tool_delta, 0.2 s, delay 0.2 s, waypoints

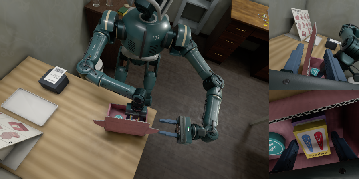R 88 795 247, -3 95 -31, 99 -1 -14, 64. L 188 588 162, -99 0 13, 13 -4 99, 40. Base. Camera 1632, 10 86 50, 99 -12 0

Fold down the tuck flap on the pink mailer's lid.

R498496430501500501497 L500499500 B500500500
